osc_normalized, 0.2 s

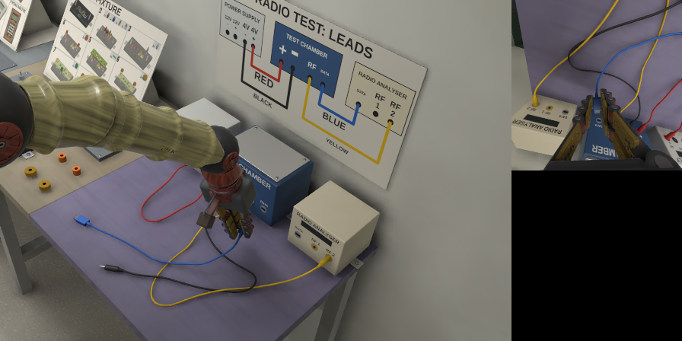R 663 33 83, 33 2 -94, -35 93 -10, 16. Camera 100 -492 918, 56 50 -66, 72 -69 9

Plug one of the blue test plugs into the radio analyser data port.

[0.071, -0.136, -0.022, 0.021, 0.134, -0.157, 1.00]
